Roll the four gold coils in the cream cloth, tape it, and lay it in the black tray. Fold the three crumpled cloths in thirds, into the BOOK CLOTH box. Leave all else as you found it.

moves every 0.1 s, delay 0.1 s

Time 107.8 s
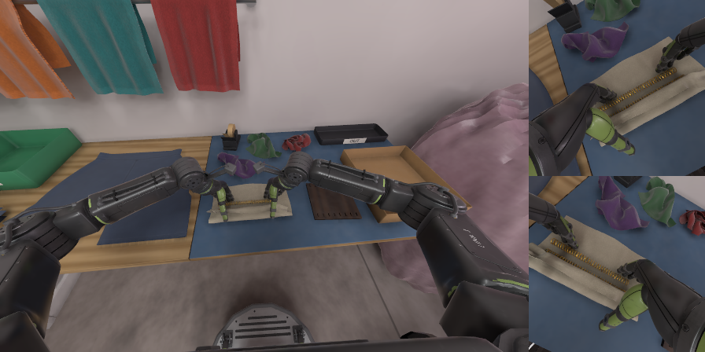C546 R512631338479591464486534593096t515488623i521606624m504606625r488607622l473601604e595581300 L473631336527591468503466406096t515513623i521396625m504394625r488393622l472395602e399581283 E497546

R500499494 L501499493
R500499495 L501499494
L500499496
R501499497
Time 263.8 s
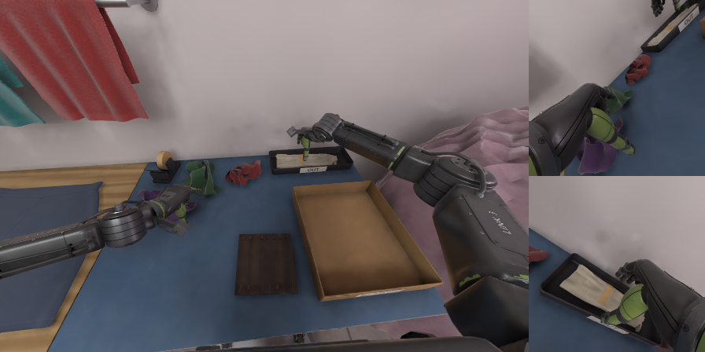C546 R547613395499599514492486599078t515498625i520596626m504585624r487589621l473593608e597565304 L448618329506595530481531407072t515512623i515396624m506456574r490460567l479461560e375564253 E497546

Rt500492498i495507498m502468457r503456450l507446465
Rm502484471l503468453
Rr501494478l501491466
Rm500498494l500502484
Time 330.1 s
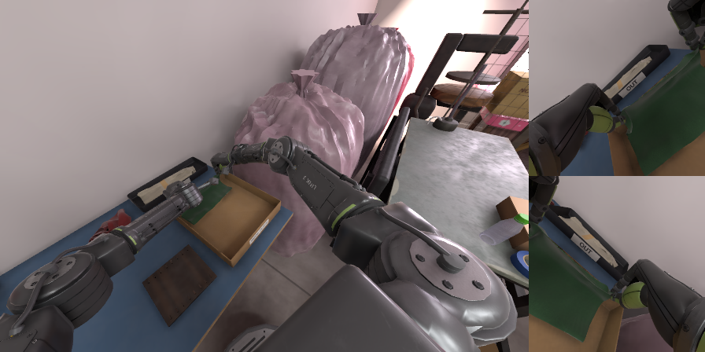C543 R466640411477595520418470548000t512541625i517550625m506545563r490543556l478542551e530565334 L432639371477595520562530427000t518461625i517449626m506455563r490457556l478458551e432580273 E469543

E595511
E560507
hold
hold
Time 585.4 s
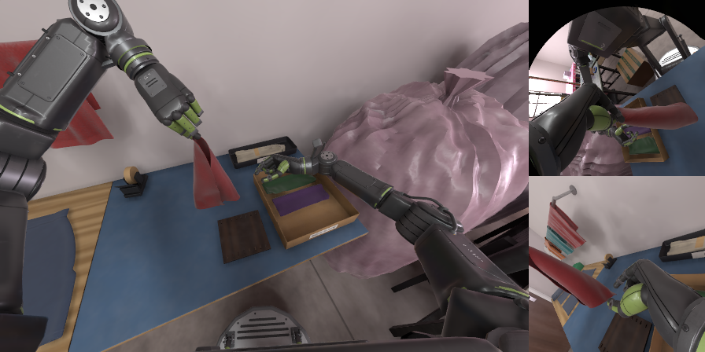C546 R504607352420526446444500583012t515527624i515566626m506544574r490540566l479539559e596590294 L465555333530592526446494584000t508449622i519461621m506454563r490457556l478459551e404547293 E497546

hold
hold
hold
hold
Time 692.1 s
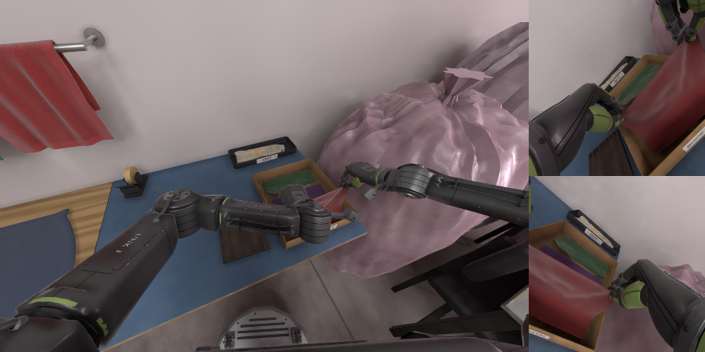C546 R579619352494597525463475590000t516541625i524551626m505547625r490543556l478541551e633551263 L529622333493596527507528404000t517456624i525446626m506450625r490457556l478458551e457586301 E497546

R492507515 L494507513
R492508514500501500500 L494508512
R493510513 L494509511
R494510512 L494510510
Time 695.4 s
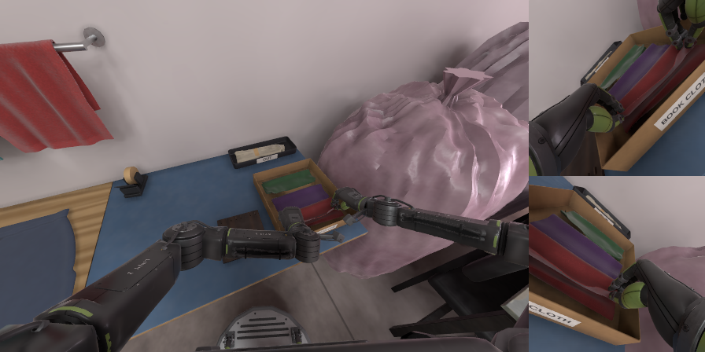C546 R579650349495597524467476591000t516541625i524551626m505547625r490543556l478541551e630569266 L530650330494597524508525403000t517456624i525446626m506450625r490457556l478458551e458603290 E497546

R501501494 L500501496e502507494
R501501494 L500501496e502505495
R501501494 L500501497501500500500
R500500496 L500500497
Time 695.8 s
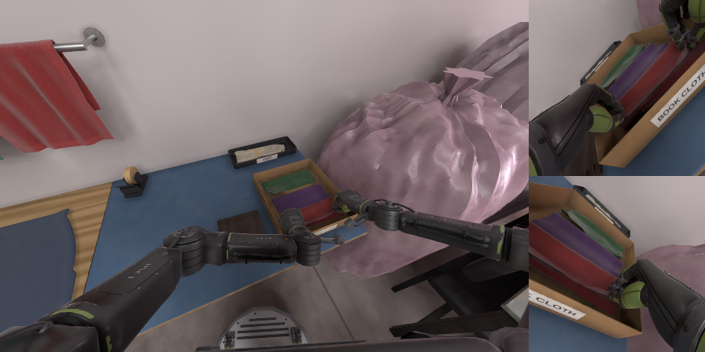C546 R580651347496597525468475591000t516541625i524551626m505547625r490543556l478541551e631570264 L530651329494597525508525404000t517456624i525446626m506450625r490457556l478458551e458606288 E497546

hold
hold
hold
Rt500512496i498494498m501496498r500500501l500500501 Lt500492497i498508497m499503498r500500501l500500501
Rt500503498i499501499m501504499r501498503l501498502 Lt499501499i499501499m500497499r500501502
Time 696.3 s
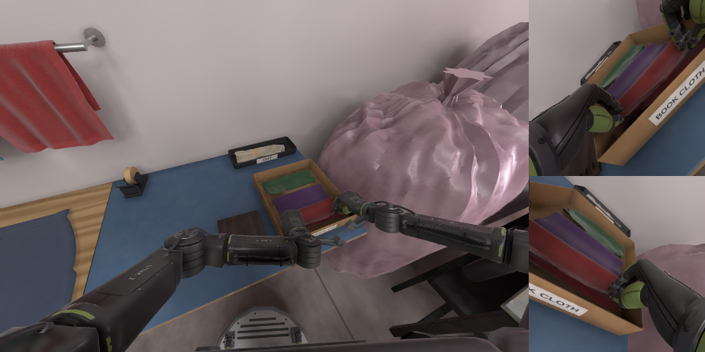C546 R580651346496597525468475591000t516541625i524551626m505547625r490543556l478541551e631570264 L531651329494597525508526404000t517456624i525446626m506450625r490457556l478458551e458607287 E497546

Rt499493499i500511501m501512500r500499505l501498505 Lt499510500i499494499m500490500r500501505l501501504
Rt499489500i500512500m501515500r500499505l501498507 Lt499514501i499491499m500488501r500502505l501502505
Rt498488500i500510499m501513500r500499504 Lt499513501i499491499m500489501r500501504
Rt499494500i500503499m500506500r500500502 Lt499507500i500495500m500495500
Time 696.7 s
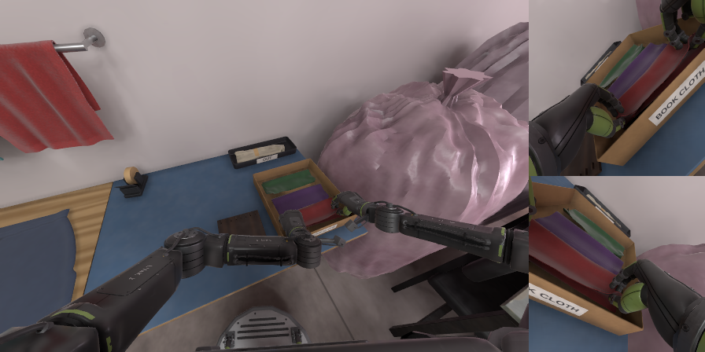C546 R580651346496597525468475591012t515534624i524562626m506560625r490541562l479539557e631570264 L531651329494597525508526404012t515466624i524439625m506439625r490459561l479460555e458607287 E497546

Rr500500502l500500502 Lt500502500m500499500r500500502l500500502
Rr500500502 Lr500500502
Rm500499500r500500502 Lr500500502l500500502
Rr500500502 Lr500500502
hold
Rr500499501 Lr500501501l500501501
Lr500501501
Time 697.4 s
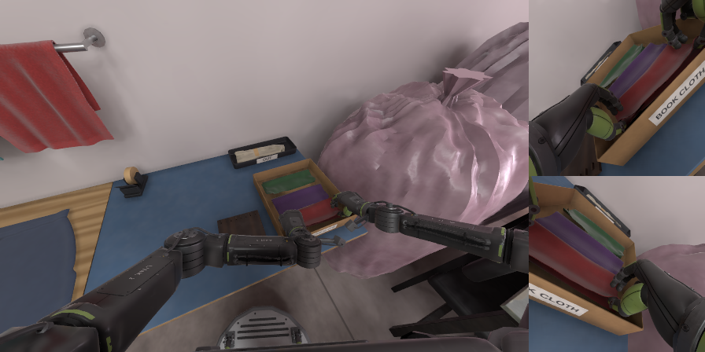C546 R580651346496597525468475591018t515530624i524563625m506563625r490540566l478539560e631570264 L531651329494597525508526404019t515470624i524436625m506437625r490460566l478461559e458607287 E497546

hold
R500497497 L499497498l501500500
R501493495 L500493495
R502489493 L501489493
R502486492 L502487492
R501483493 L502484493
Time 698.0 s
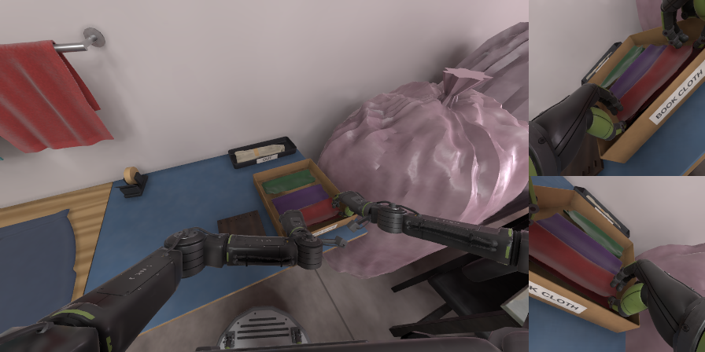C546 R581649345496597525468475591018t515530624i524563625m506563625r490540566l478539560e632568262 L531649327494597525508526404019t515470624i524436625m506437625r490460566l479461559e458607287 E497546

R500479493 L501479494
R499474493 L501474494
R498468494 L501468495e505490509
R495465496 L500465498e505487511
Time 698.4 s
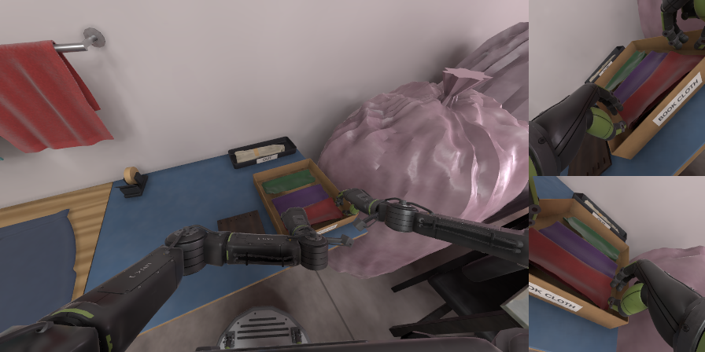C546 R581641342496597525468475591018t515530624i524563625m506563625r490540566l478539560e634563258 L532641325494597525508526404019t515470624i524436625m506437625r490460566l479461559e459605289 E497546

R493465499 L498465501e504486510
R491464505 L497464506e502481513
R490464510 L495465512e499471520
R490472509 L495473512e498473518
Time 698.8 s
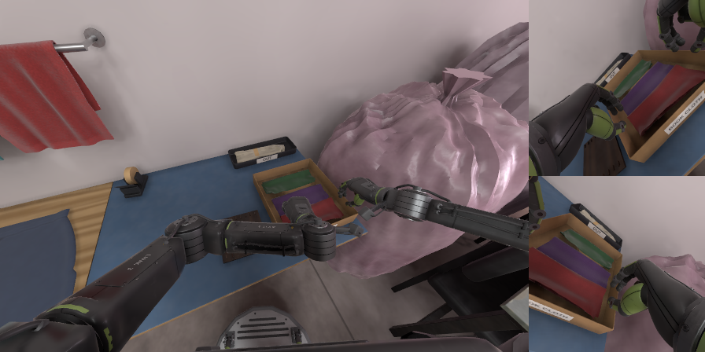C546 R579626343495597525468475591018t515530624i524563625m506563625r490540566l478539560e635558255 L532626326494597525508526404019t515470624i524436625m506437625r490460566l479461559e460599294 E497546

R494486504 L496487506
L498496500
hold
hold
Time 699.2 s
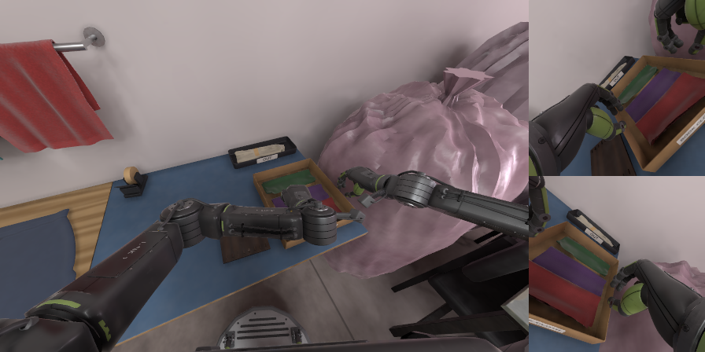C546 R577619345495597525468475591018t515530624i524563625m506563625r490540566l478539560e635557256 L531619329494597525508526404019t515470624i524436625m506437625r490460566l479461559e460591298 E497546

hold
R499499500
R499499501
hold
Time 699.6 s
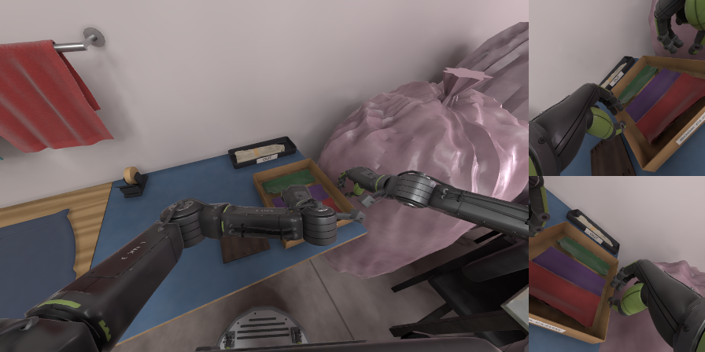C546 R577619345495597525468475591018t515530624i524563625m506563625r490540566l478539560e635557257 L531618329494597525508526404019t515470624i524436625m506437625r490460566l479461559e460591298 E497546

R499499499501500499500
hold
hold
R499497499t500494500i500507500m500507500 L497498499t500506500i500494500m500493500e498495503
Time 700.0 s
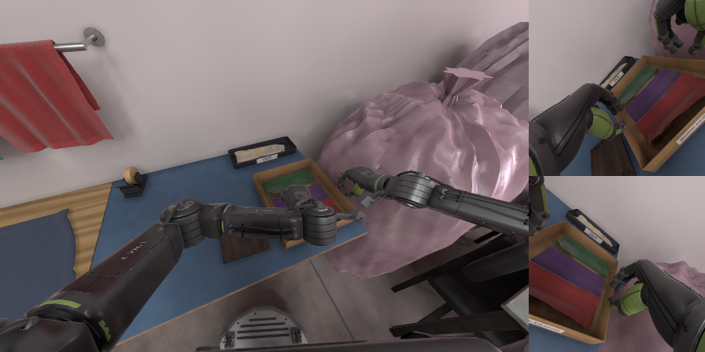C546 R577619345496597525468475591018t515530624i524563625m506563625r490540566l478539560e635557257 L531619329494597525508526404019t515470624i524436625m506437625r490460566l479461559e460591298 E497546

R499496498t500482500i500518500m500519500 L494496500500501499500t500518500i500482500m500481500e493492505
R498493497500501501500t500471501i500526501m500525501 L489493501500502498500t500529500i500473501m500476501e486490507
R497490496t500465499i500531500m500530501 L484492501500502497500t500531500i500469500m500470501e480492506
R496487495499501502500t501474498i499522499m500526500 L478489501500503495500t500522499i500478499m500474499
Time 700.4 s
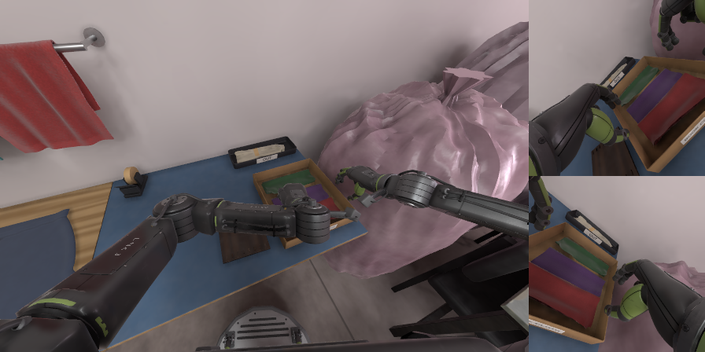C546 R576617345495597525469475592062t515508625i524585627m506585626r490540566l478539560e635557256 L527617329496597526506526404062t515492625i524414626m506416626r490460566l479461559e456589300 E497546

R495485494m500517499 L473487501500503494500t500515498
R495484494500501502500i500507498 L470486502500503494500i500494499
R496483494500501502500 L469487502500503495500i500496499
R496482493500501502500 L469487503501504495500m500499500e460494495
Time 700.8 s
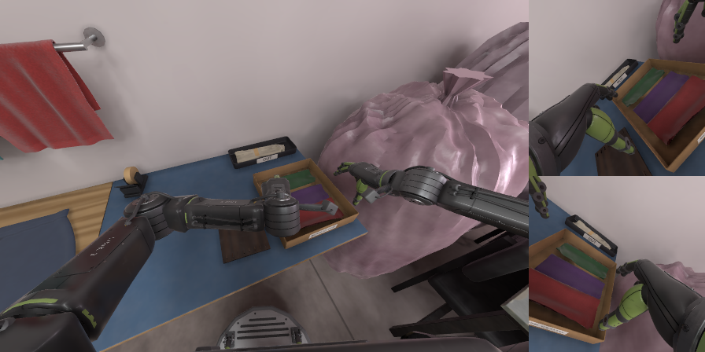C546 R575611343493597525471474592096t516488623i523604625m506606625r490540566l478539560e636556254 L517612330506596526504525403096t515512623i524395625m506394625r490460566l479461559e442588301 E497546

R496482493500502502500 L468488503500503495500e460493493
R497483493500502502500 L468490503500502496500e462494491
R497483493 L468492503500502498500
R498482493500501501500 L468492503500502499500
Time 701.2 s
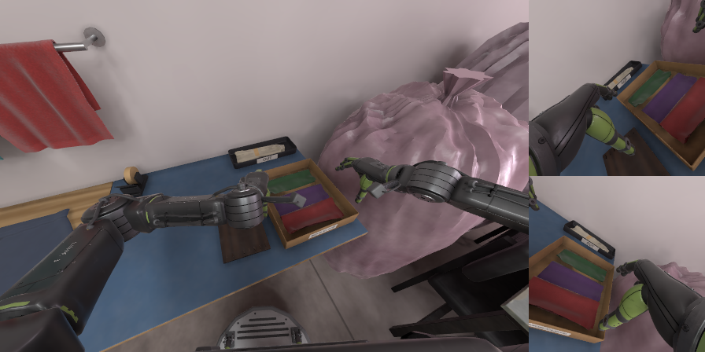C546 R574604340491596525474473593096t516488623i524606624m506606625r490540566l478539560e637554251 L504607332513596526502526403096t515512623i524394624m506394625r490460566l479461559e425585297 E497546

R498482493501502502500 L468493502500501498500
R498483493501502502500 L468494502500501498500
R498483493501502501500 L467495503500501499500
R498483493501502501500 L467495503500501499500
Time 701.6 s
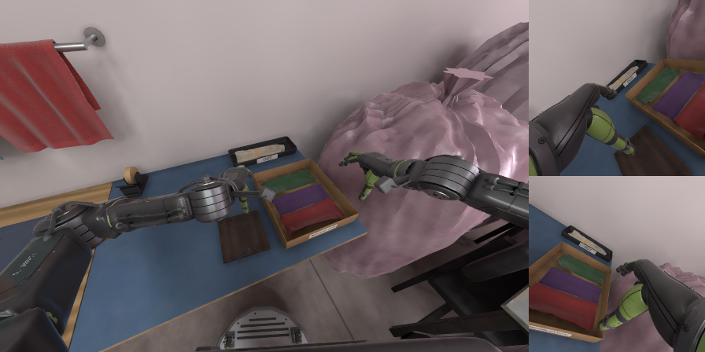C546 R573597338489596526477472593096t516488623i524606624m506606625r490540566l478539560e638553248 L490605334515595526500526403096t515512623i524394624m506394625r490460566l479461559e409583291 E497546

R499482493501502502500 L467495503500501499500
R499482492501502502500 L467495503
R500483492501502501500 L467495503500501499500
R500483492501502501500 L466496502
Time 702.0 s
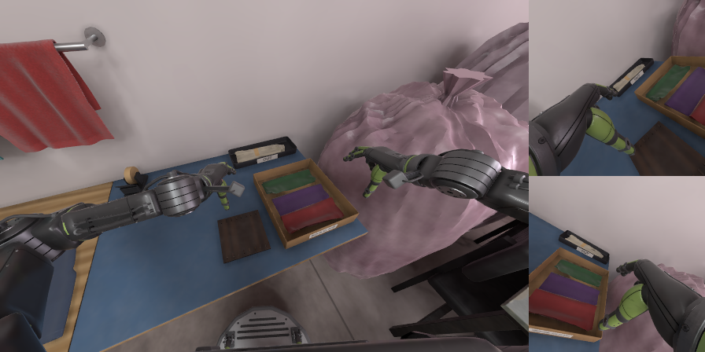C546 R573590335488595528480470593096t516488623i524606624m506606625r490540566l478539560e638553245 L476603335517595525499526403096t515512623i524394624m506394625r490460566l479461559e396580282 E497546

R500482493501502501500 L466496502
R499483493502502501500 L468497503
R500484493502502501500 L470498503
R501487494501502501500 L475498502
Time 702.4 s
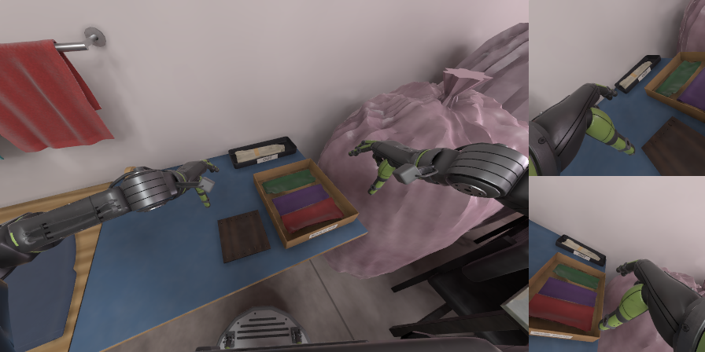C546 R573583332487594531484467593096t516488623i524606624m506606625r490540566l478539560e639552243 L463602337517595525498526403096t515512623i524394624m506394625r490460566l479461559e385575270 E497546

R500490495501501501500 L480499501500501500500
R500493496 L487499500
R500495497 L492499500
hold
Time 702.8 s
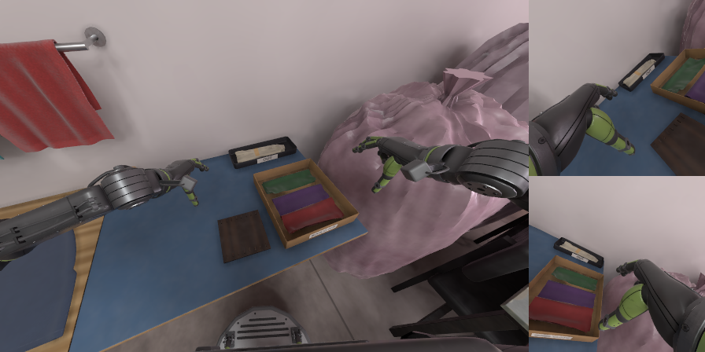C546 R574579331486594532485466593096t516488623i524606624m506606625r490540566l478539560e639552241 L455601338518595525497526403096t515512623i524394624m506394625r490460566l479461559e380572263 E497546

hold
L500499499
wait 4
R500499498 L500499499
hold
hold
